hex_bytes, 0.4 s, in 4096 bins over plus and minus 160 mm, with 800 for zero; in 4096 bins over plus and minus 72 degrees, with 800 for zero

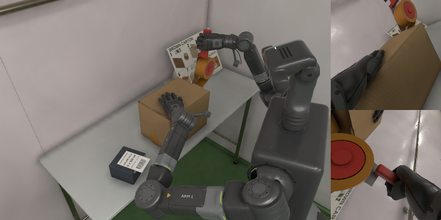R 146 575 1194, -53 21 82, -84 -6 -53, 0, tips -2 45 118, 20 33 83, 6 35 73, -9 32 69, -20 32 78. L 27 792 917, -11 90 43, 23 44 -87, 28, tips 49 -106 74, 27 -143 97, 5 -153 102, -18 -145 98, -40 -123 86. Base. Camera 1705, -1 64 77, 100 2 0

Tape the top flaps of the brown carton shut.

68682B7B67FE800810FFF800800800800800800800800800800800800800800800800800800800800800DEA80280A7FC80D7FB8088008008007F980F7F97FA804801800800800
